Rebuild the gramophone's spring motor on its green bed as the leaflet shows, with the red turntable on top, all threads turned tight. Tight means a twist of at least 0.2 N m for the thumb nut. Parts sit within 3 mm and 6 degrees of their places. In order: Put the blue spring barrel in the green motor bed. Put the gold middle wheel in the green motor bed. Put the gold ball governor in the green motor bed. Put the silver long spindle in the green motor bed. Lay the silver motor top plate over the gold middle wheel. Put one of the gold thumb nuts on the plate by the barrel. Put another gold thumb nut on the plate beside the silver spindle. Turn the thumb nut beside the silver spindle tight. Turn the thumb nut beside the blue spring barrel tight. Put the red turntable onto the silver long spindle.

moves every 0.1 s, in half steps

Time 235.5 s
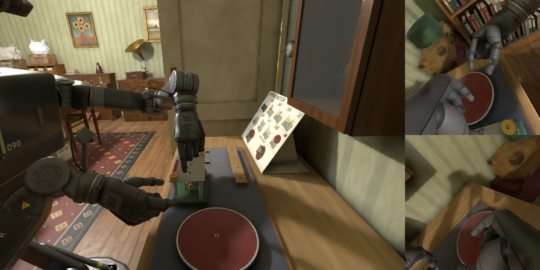C520 R476571349563538568565523427035t515513624i515581625m506543574r490540566l478539560e394591279 L483566376494600505477494597034t515487624i515419625m506456574r490460566l479461560e446542461

R534502456502502530500t500497500i500502500 L514498488504430504500t500503500i500498500
R532500456500502528500t500495500i500505500 L514498488506430504500t500505500i500495500
R532502454500504528500t500496500i500502500 L514498488506430504500t500504500i500497500
R532500456502504528500t500495500i500505500e538470484 L514500490506430504500t500505500i500495500
R534500456502502530500t500495500i500505500 L516498488504430502500t500505500i500496500
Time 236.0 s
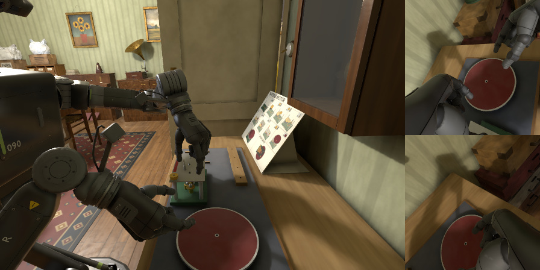C520 R485572337553551568555539427044t515506624i515587625m506543574r490540566l478539560e403584275 L487566373487599504426488566044t515494624i515413625m506456574r490460566l479461560e447539458

R534500456502502528500t500495500i500505500 L516500488506430502500t500505500i500495500
R534500456500502528500t500495500i500505500 L514498490506430504500t500505500i500495500
R534500456500502528500t500495500i500505500 L514498490506430504500t500505500i500495500
R534500456502502528500t500494500i500507500 L514498490506432504500t500506500i500494500e516484450
R534502456502504528500t500495500i500505500 L514498490506430502500t500505500i500495500e516482444
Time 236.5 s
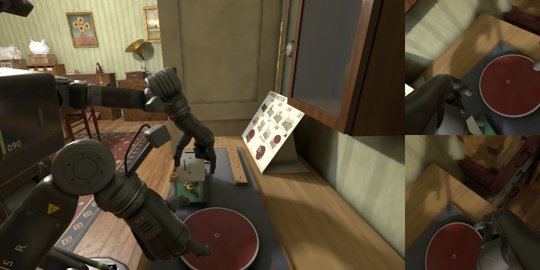C520 R493573326540562568543553427058t515498624i515597625m506543574r490540566l478539560e412577273 L491566370483599500402483512056t515502625i515405625m506456574r490460566l479461560e451537448

R534502456502504528500t500493500i500507500 L514498490506430502500t500508500i500492500e514470444
R524500468500502522500 L510500492504446502500e510468458
Le506476480
R500498500i500501500
L498496504500500500500
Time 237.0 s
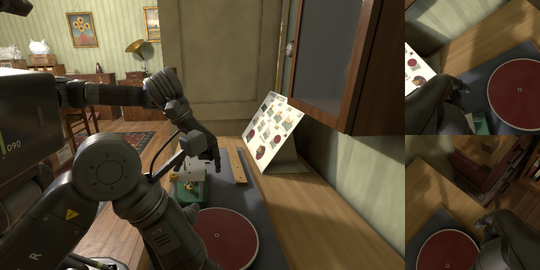C520 R497574320533566568535558427066t515492624i515602625m506543574r490540566l478539560e417573273 L493567369482598497403482481066t515509624i515398625m506456574r490460566l479461560e453531440

hold
hold
hold
R496496502
R496496504
hold
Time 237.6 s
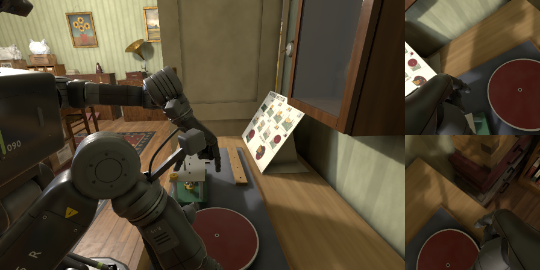C520 R497574320533566568535558426066t515492624i515602625m506543574r490540566l478539560e417573273 L493566369482598497403482481066t515509624i515398625m506456574r490460566l479461560e453531440

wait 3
Li502499500m500500506
Lt500502500i504498500m499497524
Lt500503499i507497500m498475544
Lt500503499i507497500m499449544
Lm500442526
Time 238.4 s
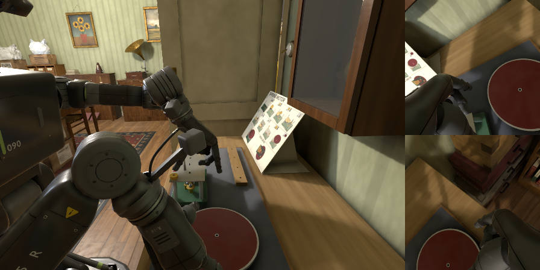C520 R497574321533566568535558426066t515492624i515602625m506543574r490540566l478539560e417573273 L493566369482598497403482481081t515511623i522395625m504435618r490460566l479461560e453531440

Lm502463507
L498498502m502482499
hold
hold
hold
Rt500499500i501501500m500500503
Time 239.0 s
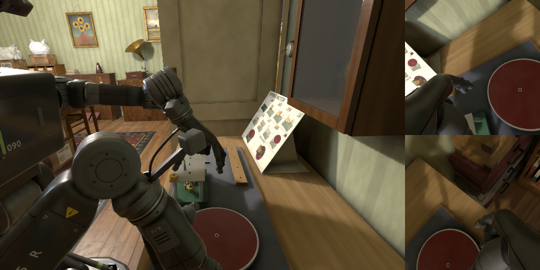C520 R497574321533566568535558426066t515492624i515602625m506543574r490540566l478539560e417573273 L493566369482598497403482481096t515512623i524394624m507394625r490460566l479461560e453531440

Rt500498500i504502500m499503520
Rt500497499i507503500m499525542
Ri507503499m500549545
Rt500497499m501558529
Rm501537509
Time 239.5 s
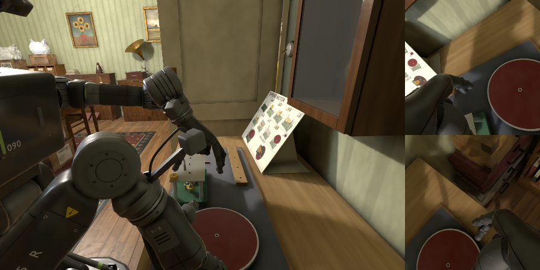C520 R497574321533566568535558426086t514489623i522603625m505576622r490540566l478539560e417573273 L493566369482598497403482481096t515512623i524394624m507394625r490460566l479461560e453531440

Ri501503499m501520501
hold
Rm500504500
hold
hold
R500500506498504510500t500503501i500499500m500497500 L508502496496474504500i500501500e504478486
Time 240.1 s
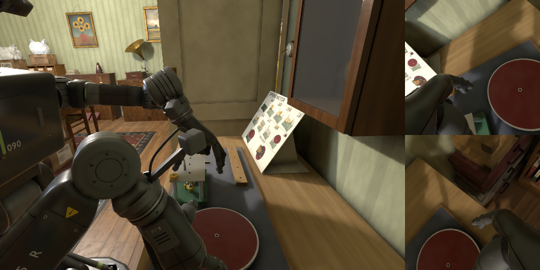C520 R497574321533566568535558426096t515488623i523604625m506606625r490540566l478539560e417573273 L493566369482598497403482481096t515512623i524394624m507394625r490460566l479461560e453531440

R502502510498508518500t500506502i500498501e530478508 L518506490492448506500t500499500m500501500e506460468
R504502512498510522500i501497500m500495500e536466504 L524506488492436508500e506456458
R504502510496512524500t500507502i501501500m500499500e536460500 L524506488492434508500t500498501i500501501e504468452
R504502510496512524500t501519503i500495502m500493501r500500498l500500498e536460504 L522506488492434508500e502484450
R504502512496510524500t500503500i500497500m500496500r500501500l501500500e534462506 L520506488490434508500i500502501m500502500e500484450
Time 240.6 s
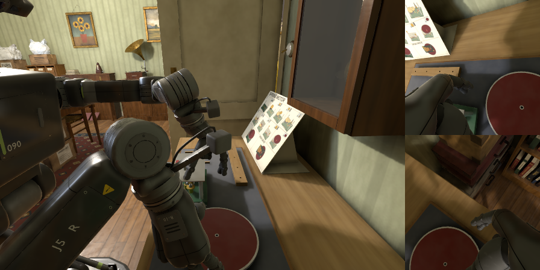C520 R498575323526573563517561423088t515498626i524601626m506601626r490540566l478539559e425565275 L499569365481596481426473438096t515510623i524395625m507395625r490460566l479461560e454523430

R504504512498510524500i500498500m500496500r500500501e532462508 L520508488490434508500e498490448
R504504512498510522500t500494498i500498499m500496500r500500501l500500501e530464508 L520512486492434508500t500499500i500502500m500502500e496492446
R504506512496512522500t500499499m500496500e528464510 L520522486492434508500i500501500e494492442
R504510512496510522500t500504499i500495499m500496499e528466514 L518532488492438506500e494502446
R504516512498510524500t500503500m500496500e526468514 L514550492494456504500e494522460
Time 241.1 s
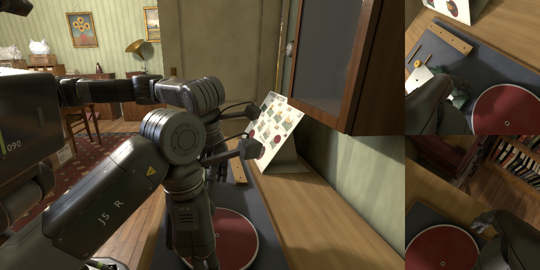C520 R499578325516579560497561421080t515500625i524594626m506594625r490540566l478539560e433556277 L505573360491593465473464411096t515509624i524398625m507397625r490460566l479461560e453521417

R502528510498510522500t500504500i500496500m500495500e522474512 L506568498496476502500e496538476
R502544506498508516500t500505500i500495500m500495500e510482502 L502572500
R500554504498504508500t500504500e500488492 L498562502
R498538502t500502500i500499500e498494492 L496538502500500500500
R498514500t500512500i500494500m500493499r500500498l501500498 L496514502
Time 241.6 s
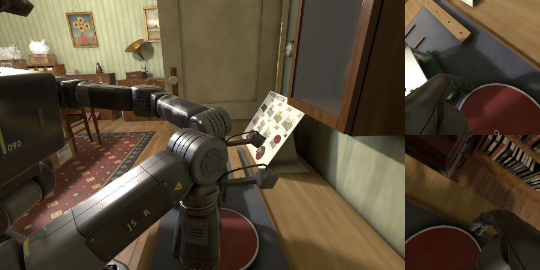C520 R499588326510581558486559420068t515505625i524588625m506588625r490540566l478539560e435552277 L506589360493593463484462409096t515509624i524398625m507397625r490460566l479461560e453529414

Rt500501500i500499500m500499500r500500501l501500500
Rt500506500i500496500m500497500r500500499
Rt500495500i500502500m500503501r500500501l500500501
hold
hold
Ri500501500
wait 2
R498514506 L498514510
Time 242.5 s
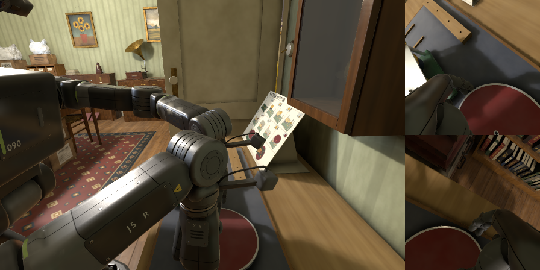C520 R500588326510581558486559420065t515507625i524587625m506587626r490540566l479539560e435552277 L506589360493593463484462409096t515509624i524398625m507397625r490460566l479461560e453529414

R500530508 L498528514
R500536510 L500534514
R500526510 L500526508
R500512512 L496514498
R500504516 L494504488
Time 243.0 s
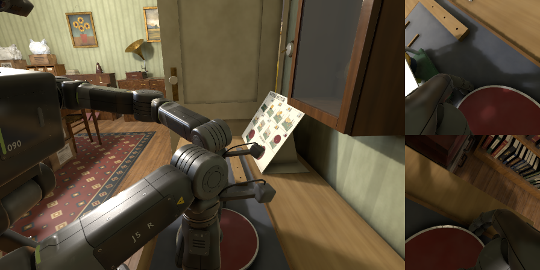C520 R500595328510581558486559420066t515507625i524587625m506587626r490540566l479539560e434555278 L506596362493593463484462409096t515509624i524398625m507397625r490460566l479461560e452533415

R502498520 L494498484
R502498520 L494498484
R500498518 Li500502501m500503501
L496498492
Ri500494501m501495500 Li500507502m499508501
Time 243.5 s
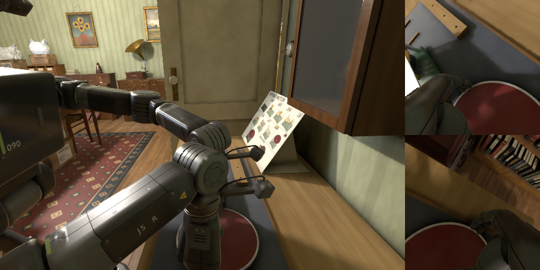C520 R500595330510582557485558420070t515507625i524592625m506591625r490540566l479539560e435555280 L505596359493593464484463408096t515509624i524393624m507392624r490460566l479461560e452533412

Li500508503m499509502
Ri500492501m500494500 Li500508503m500510502
R500494510m500493500 L496492490i500509503m500510502
R500484502i500491500 L496482482m500511502
R500474496i500491500m500492500 L494472474i499509502m500511501
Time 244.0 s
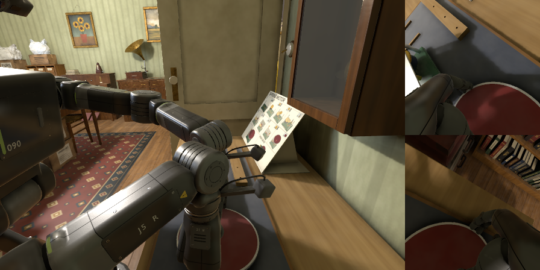C520 R500595329510582556485557419070t515506625i524591625m507591625r490540566l479539560e435555280 L506595359494593464485463408096t515509624i524395625m506394625r490460566l479461560e452533411

R498466494i499490500m500491499 L492468472m500512501
R498470498i499489500 L492472476i499510502
R498480506i499488500m500490499 Lm500512501
Rm500490499 Li500510503m500513501
Ri499488500m499490499 Li500510503
